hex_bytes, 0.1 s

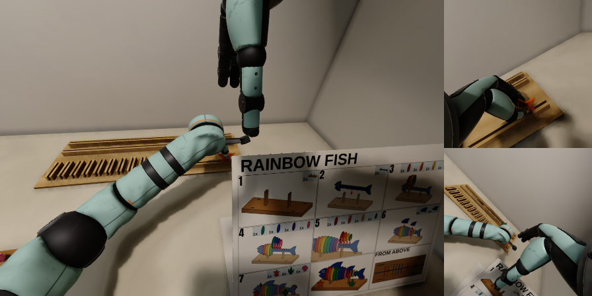R 18 69 159, -1 100 -1, -16 1 99, 81, tips 13 -11 103, 18 88 105, 3 89 106. L 36 379 415, 36 93 11, 19 4 -98, 11, tips 13 -28 104, 17 -51 106, 4 -52 105. Base. Head -10 21. Camera 1196, 4 65 76, 100 -6 0

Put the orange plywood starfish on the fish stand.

800800800800800800000800800800800800800800800800800800800800800800DB6800800800800800800800800800800800800800800
